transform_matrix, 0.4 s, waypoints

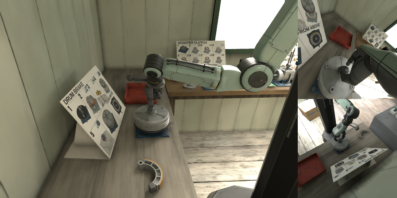R 488 -329 134, 1 -1 -100, -40 -92 0, 21, tips 20 28 148, 20 84 150, 8 53 89, -14 48 80. Camera 729 441 575, -25 -85 -45, -96 29 0
matrix: 0.918 -0.397 0.011 0.488 -0.397 -0.918 -0.008 -0.329 0.013 0.003 -1.000 0.134; gripper: 0.021; thumb: 0.020 0.028 0.148; index: 0.020 0.084 0.150; middle: 0.008 0.053 0.089; ring: -0.014 0.048 0.080

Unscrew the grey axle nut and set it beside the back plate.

matrix: 0.909 -0.416 -0.004 0.487 -0.416 -0.909 0.000 -0.328 -0.004 0.002 -1.000 0.134; thumb: 0.019 0.028 0.148; ring: -0.014 0.048 0.079
